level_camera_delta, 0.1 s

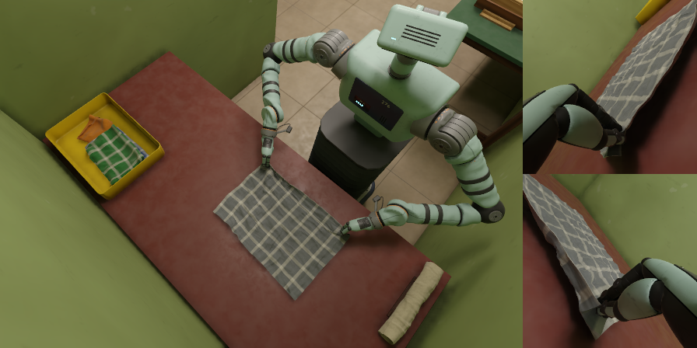R 33 1133 544, -8 93 -36, -21 -37 -90, 0, tips 11 36 105, 18 40 105, 5 36 104. L 322 1134 270, -36 93 -11, 89 38 27, 0, tips 12 -31 106, 15 -43 105, 3 -41 105. Base. Camera 1178, 1 91 40, 100 -1 0

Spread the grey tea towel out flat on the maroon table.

R509507509503500500500t503519492i498488495m500496498 L509506510500500497500t503478491i502514494m501507497 B500500500
